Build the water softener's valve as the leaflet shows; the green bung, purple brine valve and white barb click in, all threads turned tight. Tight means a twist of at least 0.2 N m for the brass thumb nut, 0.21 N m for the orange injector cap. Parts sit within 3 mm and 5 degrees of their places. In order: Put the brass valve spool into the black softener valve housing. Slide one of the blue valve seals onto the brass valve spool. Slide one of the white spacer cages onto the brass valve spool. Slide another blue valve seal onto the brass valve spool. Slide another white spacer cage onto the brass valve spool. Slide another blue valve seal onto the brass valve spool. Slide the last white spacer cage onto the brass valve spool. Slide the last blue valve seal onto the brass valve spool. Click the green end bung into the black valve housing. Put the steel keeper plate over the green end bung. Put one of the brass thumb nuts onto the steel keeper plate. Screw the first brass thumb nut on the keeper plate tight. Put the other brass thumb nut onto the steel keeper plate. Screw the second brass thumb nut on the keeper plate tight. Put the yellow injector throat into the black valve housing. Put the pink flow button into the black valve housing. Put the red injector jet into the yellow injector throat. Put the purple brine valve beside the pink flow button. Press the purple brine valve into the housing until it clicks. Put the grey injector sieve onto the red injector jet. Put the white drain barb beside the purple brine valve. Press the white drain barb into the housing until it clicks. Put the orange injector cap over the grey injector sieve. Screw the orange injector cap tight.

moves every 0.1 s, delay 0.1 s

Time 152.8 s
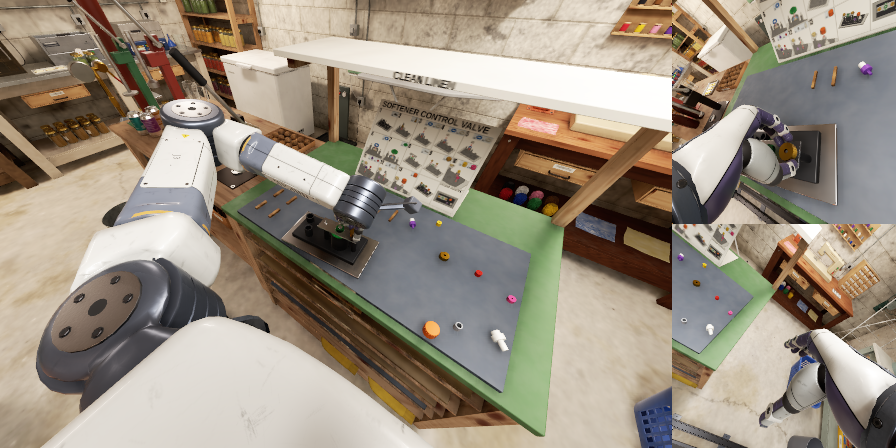C546 R607553226500600500560500580096t515488623i521606624m504606625r487607622l472604602e598541132 L514611347500600500503500400024t515474625i524435626m507434626r490459566l479461559e438548350 E537547

Lt500496499i499502499m500502499
L500500501499502500500t501485495i498507497m499506497r500500498l500499499
L500500501499506500500t502474491i498513495m499511495r500500497l501500497
L500500501500524500500t503470488i498515495m499513494
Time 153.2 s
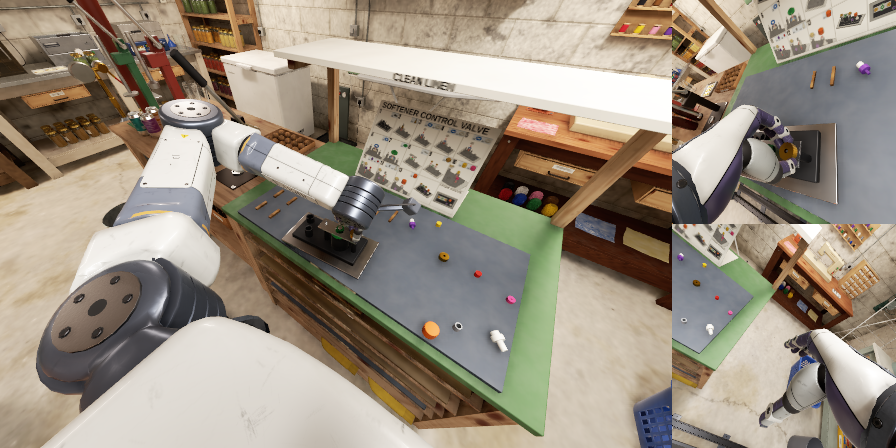C546 R607553226500600500560500580096t515488623i521606624m504606625r487607622l472604602e598540132 L514612347500600499501499400019t515471624i523438625m506438625r490459565l479461559e438548350 E537547

L500500501500544500500t503468486i498516494m499513494r500500497l501500497
L500500500500555499500t504467486r500500497
L500500500500557499500l500500498
Re499500500 L500500501500552499500t503468486i497516494r500500497l500500498e458500476
